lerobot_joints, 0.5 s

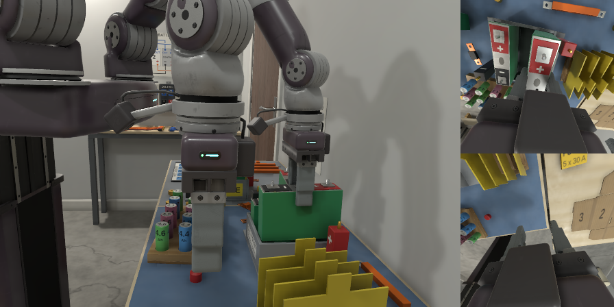R joints 30 19 36 111 0 13 -39, 322 -338 179, 0 0 -100, 16 -99 0, 54. L joints -34 50 20 74 -3 35 45, 463 -72 148, 3 1 -100, 15 -99 0, 39. Torso joints 824. Base. Camera 360 -661 349, -5 98 -21, 100 6 3
{"right_j1.pos": 29.8, "right_j2.pos": 19.0, "right_j3.pos": 36.3, "right_j4.pos": 111.3, "right_j5.pos": 0.4, "right_j6.pos": 13.5, "right_j7.pos": -39.3, "right_grip.pos": 57, "left_j1.pos": -33.6, "left_j2.pos": 50.3, "left_j3.pos": 19.7, "left_j4.pos": 73.6, "left_j5.pos": -2.7, "left_j6.pos": 34.9, "left_j7.pos": 44.5, "left_grip.pos": 41, "t1.pos": 823.8, "forward.pos": 0.0, "left.pos": 0.0, "turn_left.pos": 0.0}

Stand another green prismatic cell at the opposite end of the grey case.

{"right_j1.pos": 29.8, "right_j2.pos": 18.9, "right_j3.pos": 36.4, "right_j4.pos": 111.3, "right_j5.pos": 0.4, "right_j6.pos": 13.4, "right_j7.pos": -39.4, "right_grip.pos": 57, "left_j1.pos": -33.5, "left_j2.pos": 51.1, "left_j3.pos": 19.5, "left_j4.pos": 72.9, "left_j5.pos": -2.0, "left_j6.pos": 35.3, "left_j7.pos": 43.9, "left_grip.pos": 30, "t1.pos": 824.2, "forward.pos": 0.0, "left.pos": 0.0, "turn_left.pos": 0.0}
